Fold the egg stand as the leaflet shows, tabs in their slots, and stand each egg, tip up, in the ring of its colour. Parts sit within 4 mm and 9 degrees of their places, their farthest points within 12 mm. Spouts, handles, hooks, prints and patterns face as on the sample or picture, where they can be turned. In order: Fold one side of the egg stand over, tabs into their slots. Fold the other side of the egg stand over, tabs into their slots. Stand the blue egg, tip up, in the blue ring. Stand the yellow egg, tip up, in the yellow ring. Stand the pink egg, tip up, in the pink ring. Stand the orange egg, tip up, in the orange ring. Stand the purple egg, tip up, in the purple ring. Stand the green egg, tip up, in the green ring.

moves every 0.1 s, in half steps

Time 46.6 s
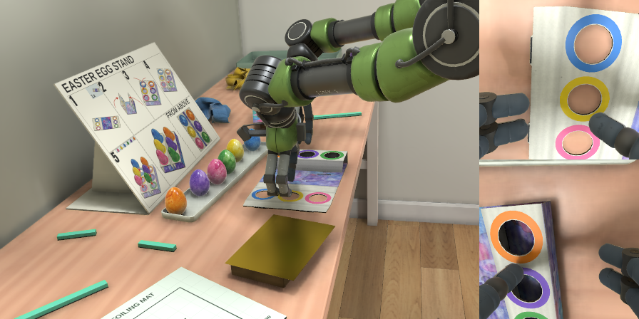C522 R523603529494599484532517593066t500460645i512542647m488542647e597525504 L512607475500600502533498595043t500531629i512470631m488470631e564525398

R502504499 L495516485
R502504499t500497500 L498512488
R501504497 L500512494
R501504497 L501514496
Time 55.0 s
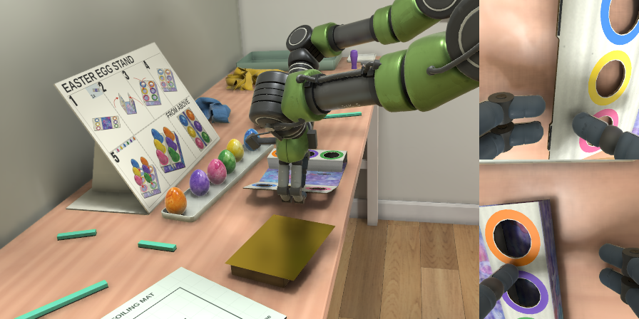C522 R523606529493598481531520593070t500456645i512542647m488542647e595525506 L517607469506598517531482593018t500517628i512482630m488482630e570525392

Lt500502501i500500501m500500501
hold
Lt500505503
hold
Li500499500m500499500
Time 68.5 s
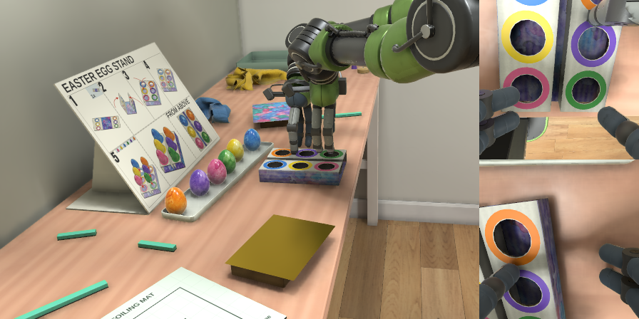C522 R523605530494598483532518593068t500457646i512542647m488542647e596525505 L536592505504599514529486595065t500541641i512459642m488459642e564525403

R501446497t500499500 L528428443
R501432497 L544452415
R501416497 L554474393
R501410497 L559484387
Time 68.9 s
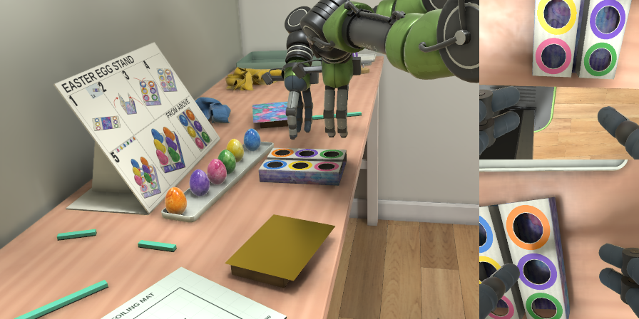C522 R523594530494598484532517593069t500456646i512542647m488542647e598525503 L542582493504599514529486595065t500541641i512460642m488459642e570525389

R501432497 L558488385498502501500
L559488387
L559488387
L555488395
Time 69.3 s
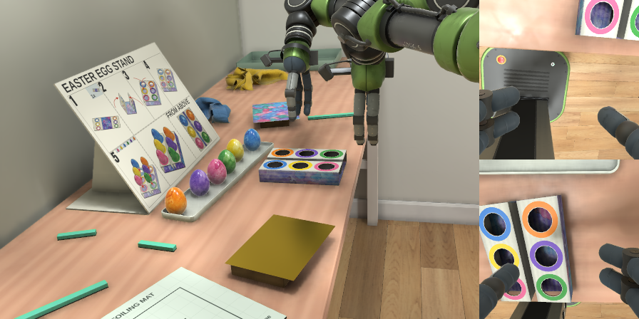C522 R523585530494599484532517593069t500456646i512542647m488542647e599525502 L552579473504599513529486595065t500541641i512460642m488459642e578521369

L539492425
hold
L507500489
hold
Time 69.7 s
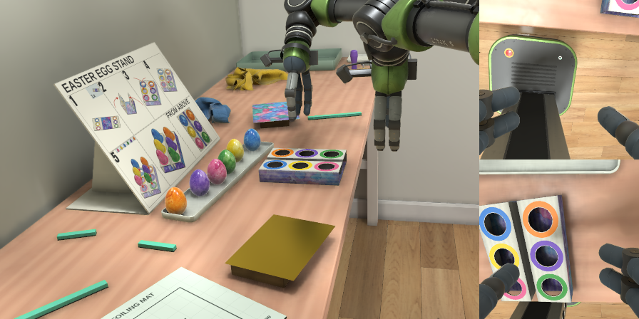C522 R523585530494599484532517593069t500456646i512542647m488542647e599525502 L557578463504599513529486595065t500541641i512460642m488459642e582517360

hold
hold
hold
hold
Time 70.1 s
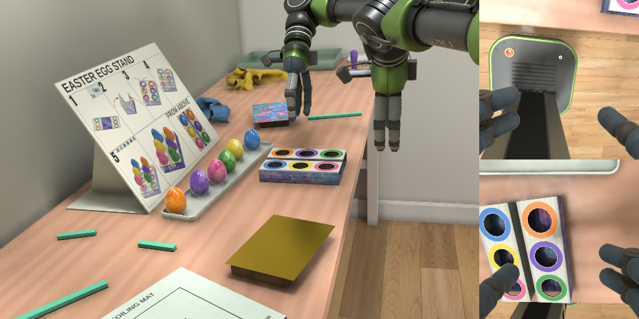C522 R523585530494599484532517593069t500456646i512542647m488542647e599525502 L557579463504599513529486595065t500541641i512460642m488459642e582517360

L503500497
hold
hold
hold
R464490520509496510500t500504500i500496500m500496500
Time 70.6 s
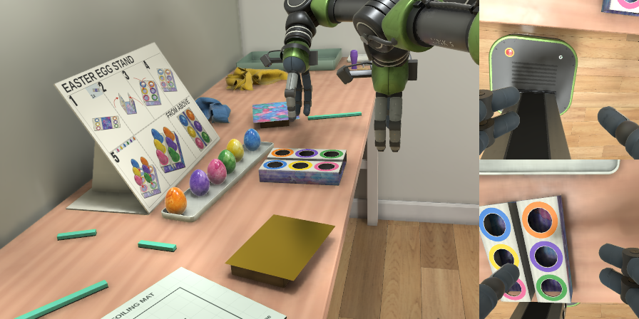C522 R523585530494599484532517593069t500456646i512542647m488542647e599525502 L557579463504599513529486595065t500541641i512460642m488459642e582517359

R427484542519494519500i500495500m500495500
R397494558527490527500t500505500m500495500
R393516561528490529500t500501500i500499500m500499500
R397544558528490529500t500505499i500496500m500496500
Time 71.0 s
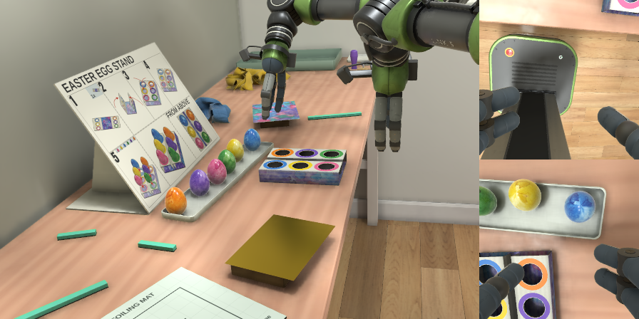C522 R505586540480598498525507597061t500461646i512538647m488538647e592524507 L557579463504599513529486595065t500541641i512460642m488459642e582517359

R409558552526492528500t500502500i500498500m500498500
R439546534519494519500t500505499i500496499m500496499
Rt500501500i500499500m500499500
R495506504t500499500
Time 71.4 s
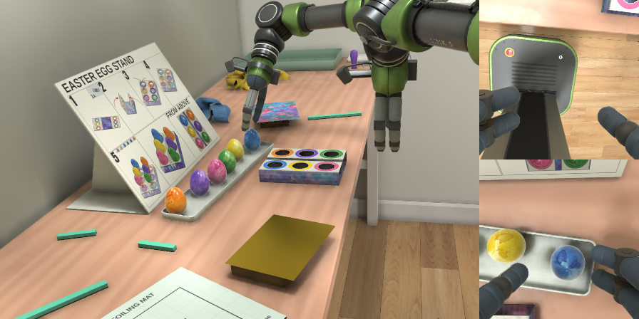C522 R495593546470595506521500598054t500464645i512535646m488535646e585522512 L557579463504599513529486595065t500541641i512460642m488459642e582517359

Rt500499500
Rt500499500
R502502499
R506522505
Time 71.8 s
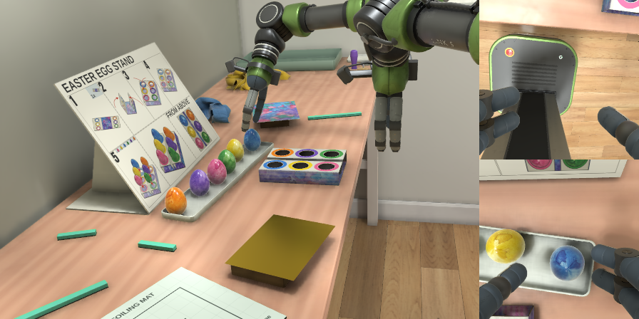C522 R495593546470595507521500598056t500463645i512536647m488536647e585522512 L557579463504599513529486595065t500541641i512460642m488459642e582517359

R509542508
R511552507
R508548506t500504500i500496500m500496500
R505540503t500512500i500488500m500488500
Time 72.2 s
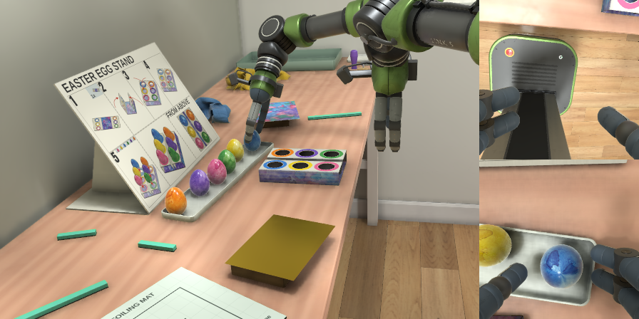C522 R496602547470595507521500598053t500465645i512534647m488534647e584522513 L557579463504599513529486595065t500541641i512460642m488459642e582517359

R503532501i500488500m500488500
R502520499t500502500i500498500m500498500
Rt500506499i500495499m500495499
Rt500509497i500494498m500494498
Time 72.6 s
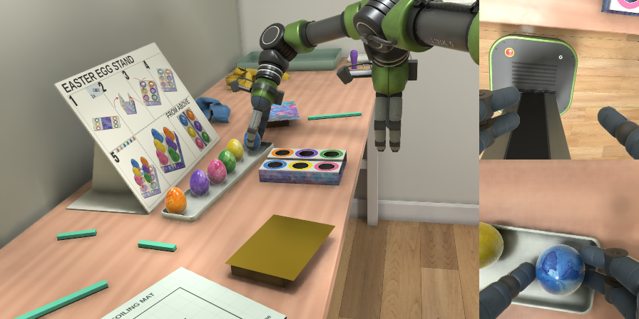C522 R496606547470595507521500598036t500473645i512526647m488526646e582522514 L557579463504599513529486595065t500541641i512460642m488459642e582517359

Ri500492498m500492498
Rt500508498
hold
hold
R501466497
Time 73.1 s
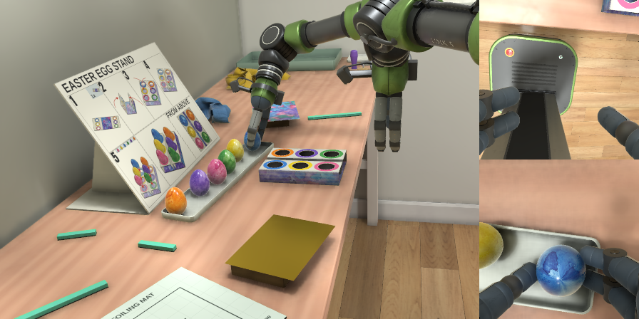C522 R496606547470595507521500598034t500474645i512526646m488526646e582522514 L557579463504599513529486595065t500541641i512460642m488459642e582517359

R501432497
R503406495
R506404486
R513416456
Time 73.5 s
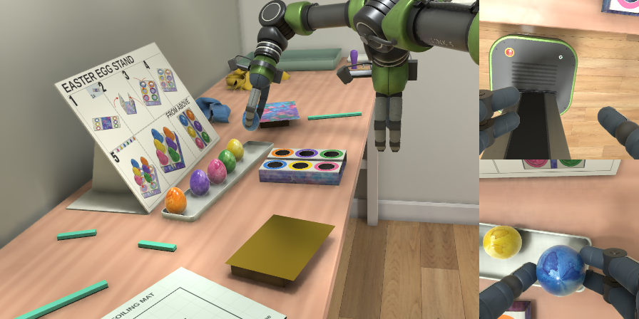C522 R497590546470595507521500598034t500474645i512526646m488526646e586523511 L557579463504599513529486595065t500541641i512460642m488459642e582517359

R524432423
R530450396
R534466382
R535486378
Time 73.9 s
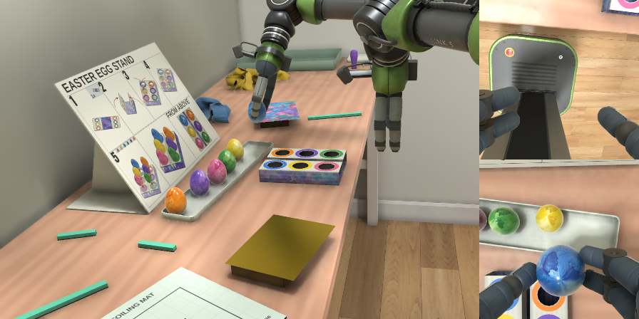C522 R502582529470595507521499598034t500474645i512526646m488526646e597525503 L557579463504599513529486595065t500541641i512460642m488459642e582517359

R537502377
R535518380
R534528389
R524524423
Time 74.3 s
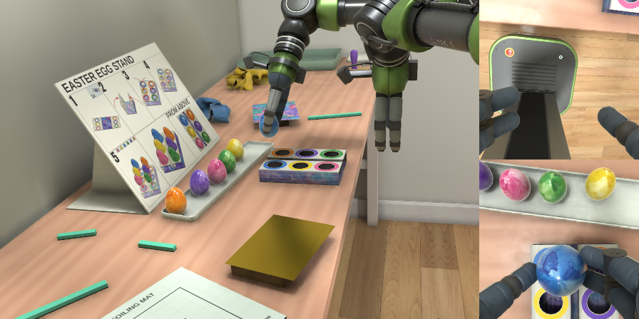C522 R507585508470595507521499598034t500474645i512526646m488526646e609525497 L557579463504599513529486595065t500541641i512460642m488459642e582517359

hold
R503502491
hold
hold
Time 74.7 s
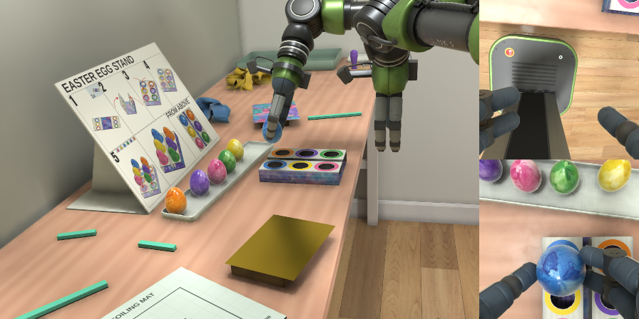C522 R508586506470595507521500598034t500474645i512526646m488526646e611525497 L557579463504599513529486595065t500541641i512460642m488459642e582517359

hold
hold
R502526499
R502552499
R504568499
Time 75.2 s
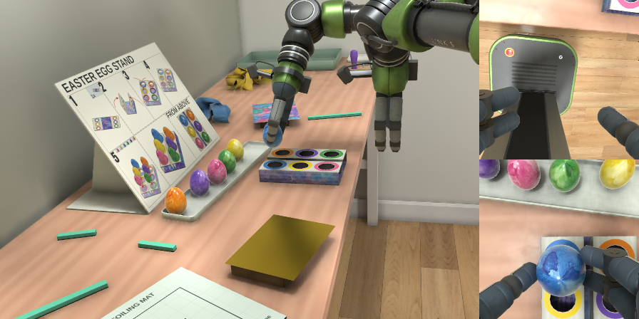C522 R508590506470595507521500598034t500474645i512526646m488526646e611525497 L557579463504599513529486595065t500541641i512460642m488459642e582517359

R503564501
R503548501
R500532500
R502520499
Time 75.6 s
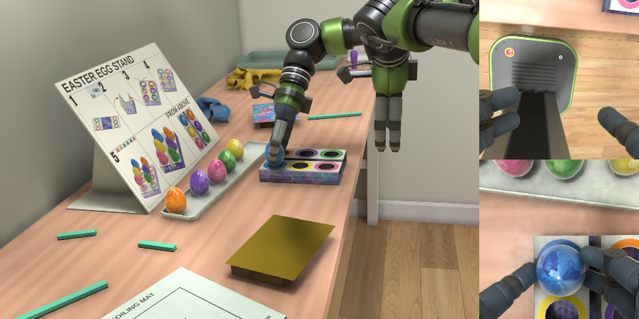C522 R508600506470595507521500598034t500474645i512526646m488526646e609525497 L557579463504599513529486595065t500541641i512460642m488459642e582517359

R502512499t500505499i500494499m500495499
R502508499t500502500i500498500m500498500
Rt500499500i500501500m500501500
Rt500498500i500502500m500502500
Rt500497500i500504500m500504500
